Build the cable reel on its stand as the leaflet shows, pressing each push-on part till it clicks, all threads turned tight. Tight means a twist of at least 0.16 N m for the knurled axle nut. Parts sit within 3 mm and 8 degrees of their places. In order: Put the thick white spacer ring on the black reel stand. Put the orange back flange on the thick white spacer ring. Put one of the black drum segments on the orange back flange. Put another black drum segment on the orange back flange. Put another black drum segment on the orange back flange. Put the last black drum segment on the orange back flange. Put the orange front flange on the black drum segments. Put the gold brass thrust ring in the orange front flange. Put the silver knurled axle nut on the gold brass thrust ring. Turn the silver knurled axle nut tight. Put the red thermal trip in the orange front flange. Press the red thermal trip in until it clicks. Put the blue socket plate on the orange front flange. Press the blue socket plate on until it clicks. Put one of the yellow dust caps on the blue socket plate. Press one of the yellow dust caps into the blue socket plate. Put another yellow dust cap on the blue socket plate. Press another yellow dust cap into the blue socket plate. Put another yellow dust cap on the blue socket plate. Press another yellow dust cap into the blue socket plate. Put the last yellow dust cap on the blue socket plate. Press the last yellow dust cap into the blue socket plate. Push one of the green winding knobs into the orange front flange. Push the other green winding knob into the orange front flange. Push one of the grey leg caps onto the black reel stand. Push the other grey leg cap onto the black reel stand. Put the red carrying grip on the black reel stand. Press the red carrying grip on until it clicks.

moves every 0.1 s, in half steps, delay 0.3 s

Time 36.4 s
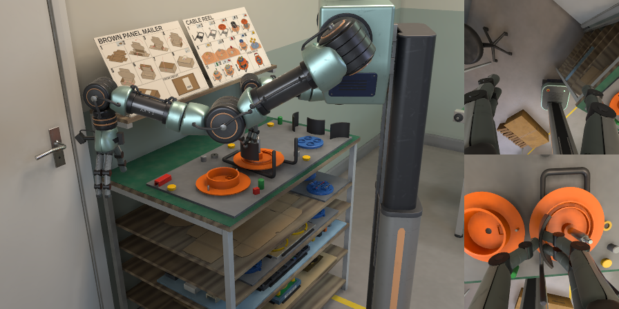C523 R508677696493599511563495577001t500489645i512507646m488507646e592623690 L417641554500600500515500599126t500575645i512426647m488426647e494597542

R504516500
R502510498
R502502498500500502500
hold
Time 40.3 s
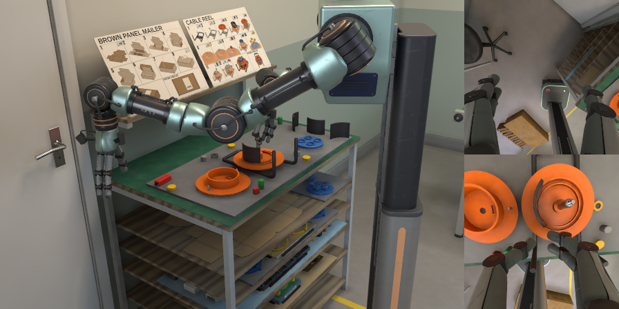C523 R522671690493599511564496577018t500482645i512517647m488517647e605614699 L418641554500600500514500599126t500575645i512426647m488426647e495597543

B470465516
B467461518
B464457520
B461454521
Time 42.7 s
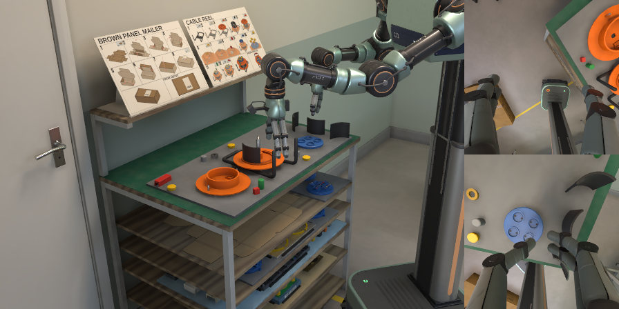C523 R581671769489599508534496594018t500482645i512517647m488517647e656614803 L528640606500600500481500598126t500575645i512426647m488426647e604597619

hold
hold
hold
hold
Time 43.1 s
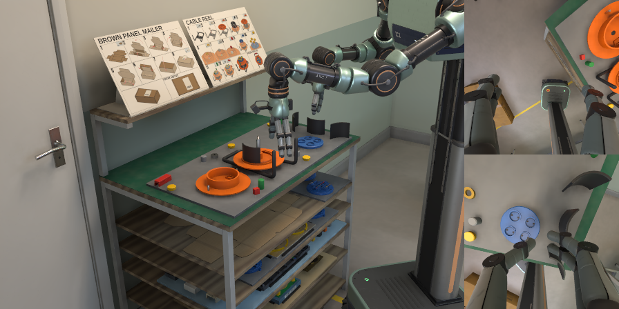C523 R582671770489599508534496594018t500482645i512517647m488517647e657614806 L529641606500600500480500598126t500575645i512426647m488426647e606597622

hold
hold
hold
hold
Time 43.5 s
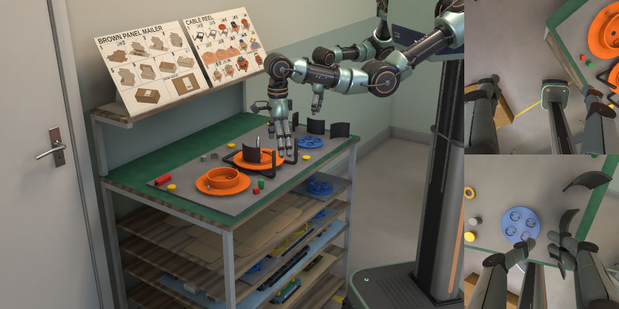C523 R582671770489599508534496594018t500482645i512517647m488517647e657613806 L529641606500600500480500598126t500575645i512426647m488426647e606597622

R514500494500460500500t500497500i500503500m500503500
R526502492500420500500
R534504490500400500500
R532504488498402500500
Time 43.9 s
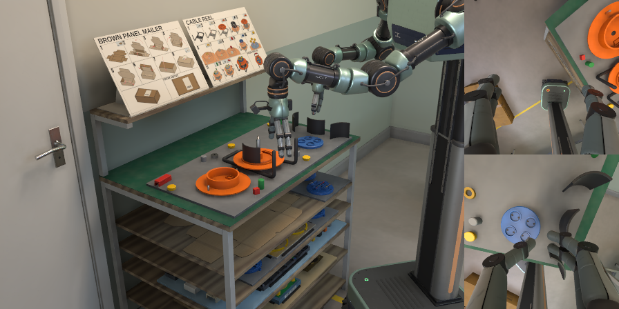C523 R582671770489599508532496595018t500482645i512517647m488517647e657613806 L529641606500600500480500598126t500575645i512426647m488426647e606597622

R532504488498400498500
R528504490498402498500
R528504490498400500500
R528504494500402500500
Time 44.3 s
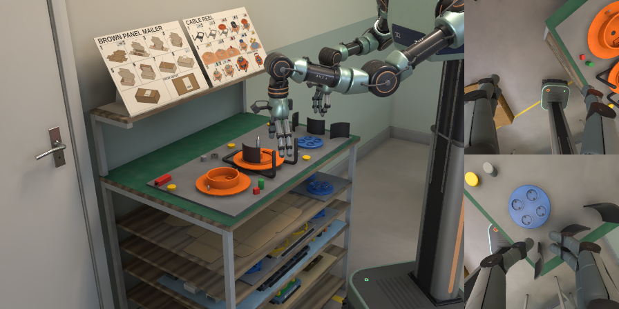C523 R589672768487599499463496593023t500479645i512520647m488520647e660604814 L530640607500600500480500598126t500575645i512426647m488426647e606597622

R528504496500402498500
R530504500500400498500
R528502504500402498500
R526504506500402498500
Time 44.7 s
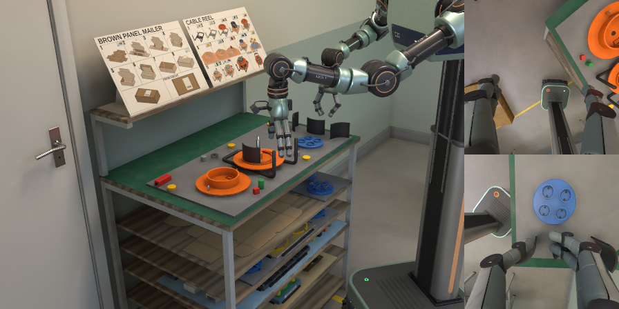C523 R594673766492599491411497545024t500479645i512520647m488520647e658595821 L529641606500600500480500598126t500575645i512426647m488426647e606597622

R526504510500400498500
R524504512500400500500
R524504514502400500500
R526502516502402498500
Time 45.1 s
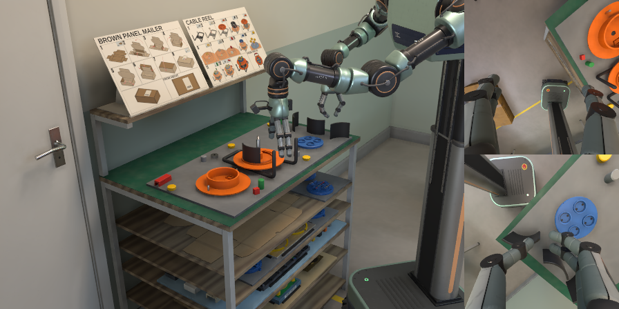C523 R600675767502599488403499475024t500479645i512520647m488520647e656591823 L529641606500600500480500598126t500575645i512426647m488426647e606597622

R526502518502400498500
R526504520502402500500
R526504518500400500500
R524502516502406500500
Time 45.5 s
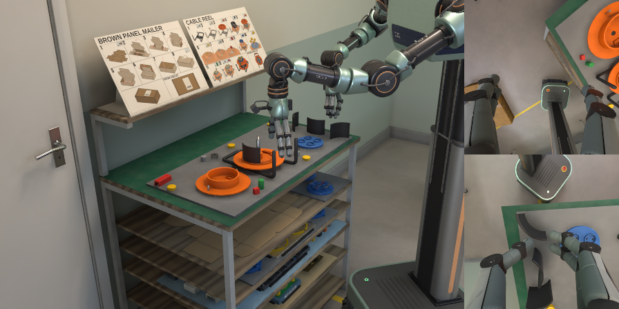C523 R605676771510599493444500417024t500479645i512520647m488520647e657591823 L529641606500600500480500598126t500575645i512426647m488426647e606597622

R516500510502438500500
hold
R502498500
R500498500500500500500
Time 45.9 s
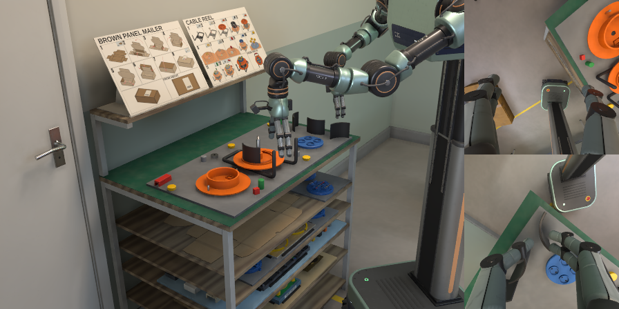C523 R609677775512599501508500400024t500479645i512520647m488520647e659591823 L529641606500600500480500598126t500575645i512426647m488426647e606597622

hold
R502498500
hold
hold
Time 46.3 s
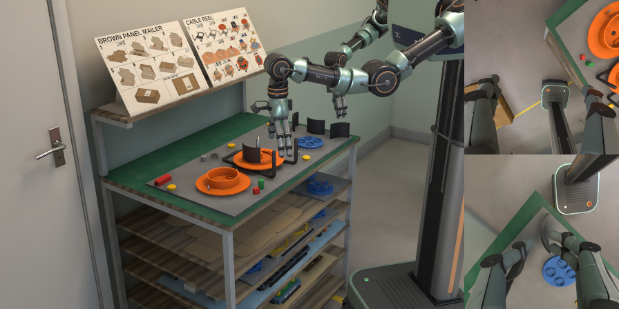C523 R609677775512599502512501401024t500479645i512520647m488520647e660592822 L529641606500600500480500598126t500575645i512426647m488426647e606597622

hold
hold
R504498498
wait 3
R502524498
R504550498
R506556498498500500500
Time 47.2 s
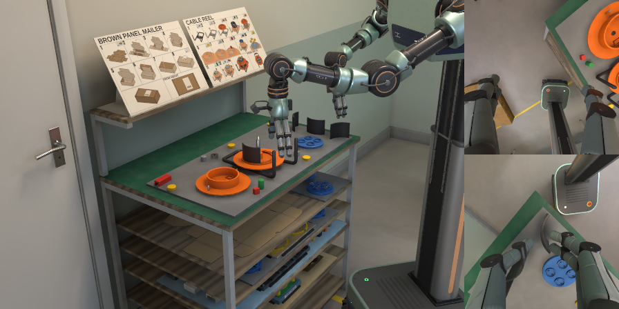C523 R609677775512599502512501401024t500479645i512520647m488520647e660592822 L529641606500600500480500598126t500575645i512426647m488426647e606597622

R504542500
R502522500
hold
hold
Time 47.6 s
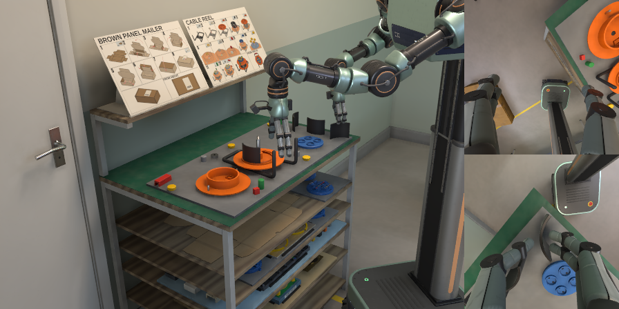C523 R610685775512599501512500401024t500479645i512520647m488520647e667603814 L529641606500600500480500598126t500575645i512426647m488426647e606597622

R502498498t500503500i500496500m500495500
Rt500504500i500495500
Rt500504500i500495500m500495500
Rt500504500i500495500m500494500
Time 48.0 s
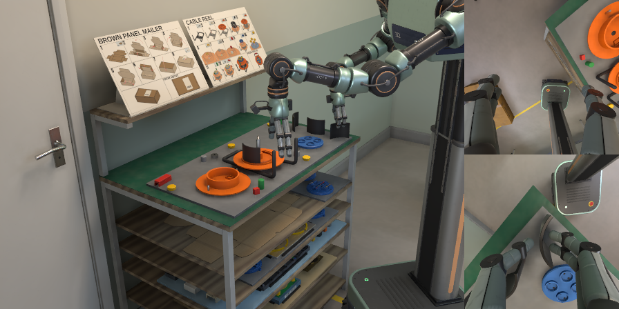C523 R610688775512599501512500401024t500479645i512520647m488520647e669606811 L529641606500600500480500598126t500575645i512426647m488426647e606597622

R502498500t500504500i500495500m500495500
Rt500504500i500495500m500494500
Rt500504501i500495500m500494500
Rt500504501i500495500m500494500
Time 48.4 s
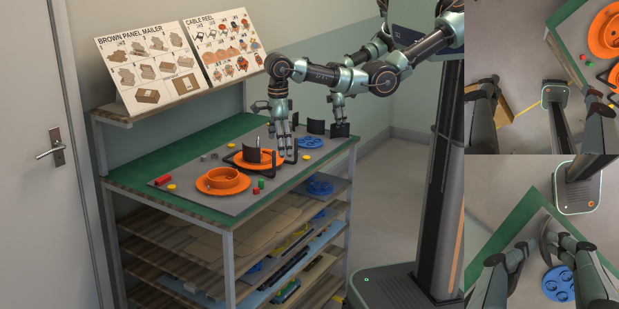C523 R610688775512599501512500401014t500483645i512514647m488514647e669606811 L529641606500600500480500598126t500575645i512426647m488426647e606597622

Rt500505500i500495500m500495500
Rt500504498i500497498m500497498
Rt500510495i500493496m500492496
Rt500516492i500488494m500488494
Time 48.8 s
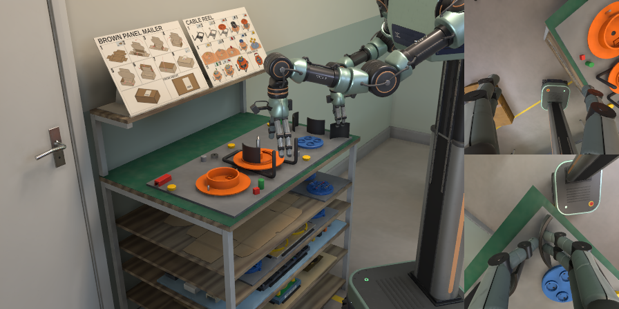C523 R610688775512599501512500401004t500488646i512509647m488508647e669606811 L529641606500600500480500598126t500575645i512426647m488426647e606597622

Rt500517491i500487494m500487493
Ri500487494m500486493
hold
Rt500516492
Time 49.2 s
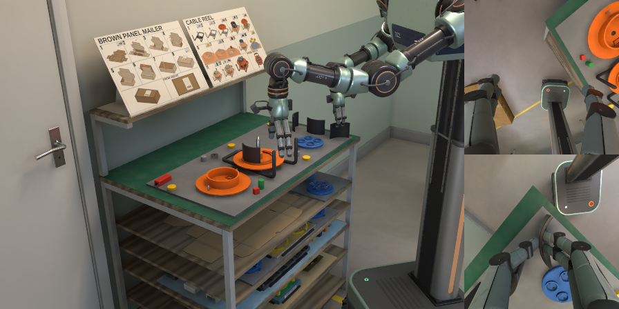C523 R610688775512599501512500401001t500489645i512508646m488507647e669606811 L529641606500600500480500598126t500575645i512426647m488426647e606597622

hold
R500496498
R494482494500502500500
R480464486500506500500
R452452469500514500500
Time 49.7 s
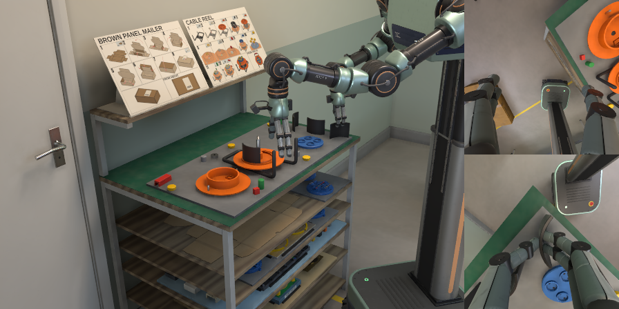C523 R610688775512599501512500401001t500490645i512508646m488507646e669606811 L529641606500600500480500598126t500575645i512426647m488426647e606597622

R429450453498524500500
R413452441498528500500
R407460439498530500500
R405474439498530500500
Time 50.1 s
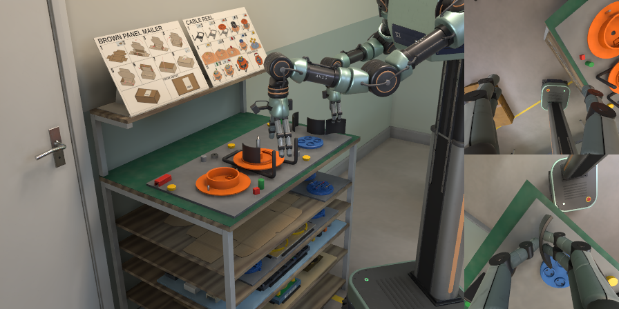C523 R603681770512599500505499400001t500490645i512508646m488507646e665608810 L530641607500600500480500598126t500575645i512426647m488426647e606597622

R403484437498528500500
R405492437500528500500
R403496435500528502500
R403498437498528502500
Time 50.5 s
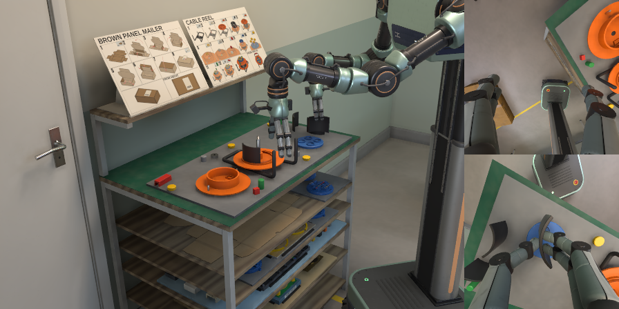C523 R583674758512599496484498401001t500490645i512508646m488507646e652625791 L529641606500600500480500598126t500575645i512426647m488426647e606597622

R401498437498528502500
R403498439498528504500
R403496437498528504500
R405496439500528502500
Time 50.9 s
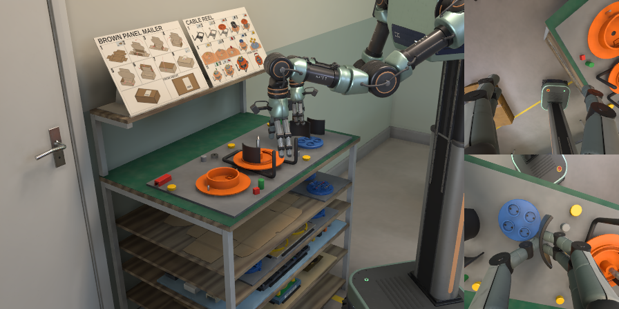C523 R562674744511599492464497407001t500490645i512508646m488507646e634632768 L529641606500600500480500598126t500575645i512426647m488426647e606597622

R405498439500528502500
R423504449498524504500
R444508463498518504500
R472506482
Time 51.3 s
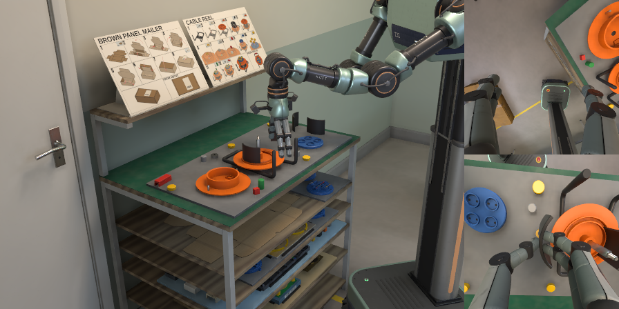C523 R540674731508599490446496416001t500490645i512508646m488507646e616628752 L529641606500600500480500598126t500575645i512426647m488426647e606598622

R492500496
hold
hold
hold
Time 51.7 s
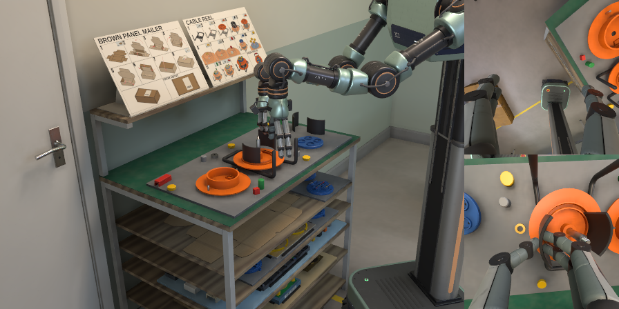C523 R530676724506599488437495422001t500490645i512508646m488507646e605621745 L529641606500600500480500598126t500575645i512426647m488426647e606598622

hold
hold
hold
hold
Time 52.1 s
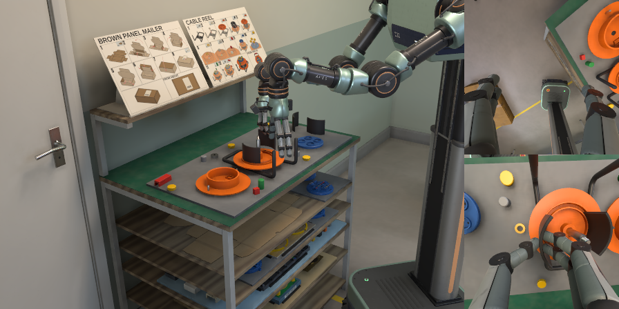C523 R530675724506599488437494422001t500490645i512508646m488507646e605621745 L529641606500600500480500598126t500575645i512426647m488426647e606598622

R502498502500502500500
R502498502
R502496502500500500500
hold
hold
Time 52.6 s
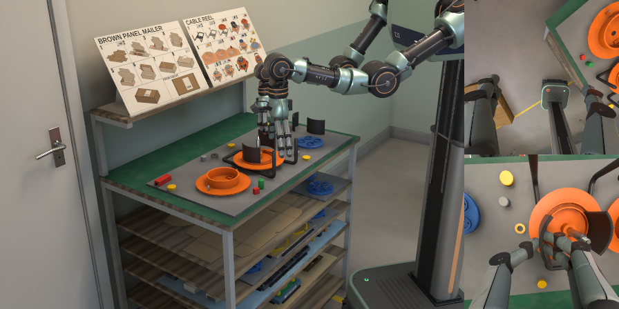C523 R530676724506599488437494423001t500490645i512508646m488507646e605622745 L529641606500600500480500598126t500575645i512426647m488426647e606598622

R500508494
R500518490498498502500
R498520488
R496514490
R496512494
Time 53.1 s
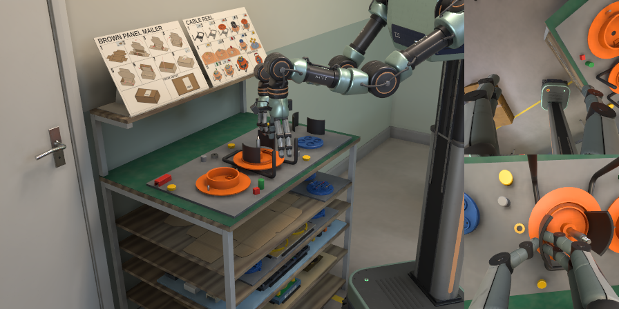C523 R530677723506599488437494422001t500490645i512508646m488507646e605621745 L529641606500600500480500598126t500575645i512426647m488426647e606598622

R500514498
R502508500
hold
R504498502
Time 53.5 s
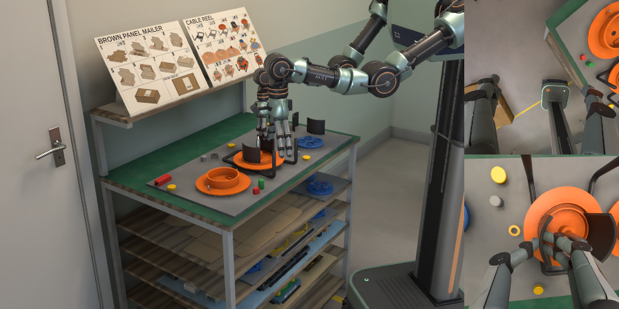C523 R529681722505599487438493422001t500490645i512508646m488507646e604621744 L529641606500600500480500598126t500575645i512426647m488426647e606598622

hold
Rt500512495i500490496m500490496
Rt500504499i500496499m500496499
Rt500499500i500501500m500501500
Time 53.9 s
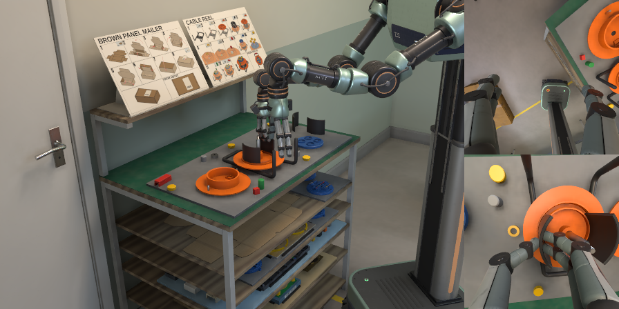C523 R529682722505599487438493422001t500490645i512508646m488507646e604621744 L529641606500600500480500598126t500575645i512426647m488426647e606598622

Rt500498500i500502500m500502500
Rt500497499i500503499m500503499
Rt500496500i500504500m500504500
Rt500494500i500507500m500508500
